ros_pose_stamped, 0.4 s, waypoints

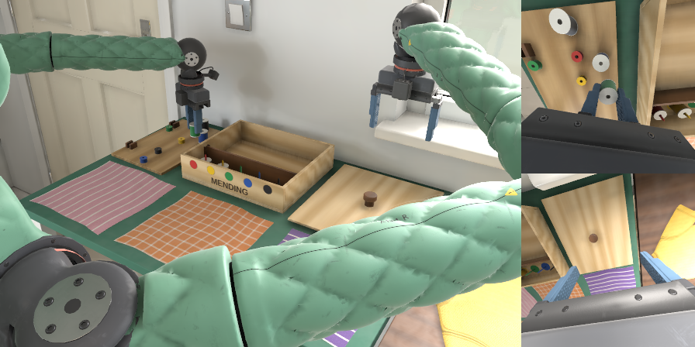R 828 -320 233, 0 0 -100, 0 -100 0, 110. L 859 274 76, 0 0 -100, -34 -94 0, 29. Base. Camera -142 -595 671, 73 47 -50, 54 -84 0
right_pose: {position: {x: 0.8284, y: -0.3197, z: 0.2331}, orientation: {x: -1.000, y: 0.000, z: 0.001, w: 0.001}}
right_gripper: {position: 0.1100}
left_pose: {position: {x: 0.8586, y: 0.2742, z: 0.0763}, orientation: {x: -0.985, y: 0.175, z: 0.001, w: 0.001}}
left_gripper: {position: 0.0289}
base: {forward: 0.0000, left: 0.0000, turn_left: 0.000}

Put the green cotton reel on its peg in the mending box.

right_pose: {position: {x: 0.8283, y: -0.3198, z: 0.2332}, orientation: {x: -1.000, y: 0.000, z: 0.000, w: 0.001}}
left_pose: {position: {x: 0.8466, y: 0.2455, z: 0.1254}, orientation: {x: -0.985, y: 0.175, z: 0.002, w: 0.001}}
left_gripper: {position: 0.0230}
base: {forward: 0.0001, left: -0.0001, turn_left: 0.000}
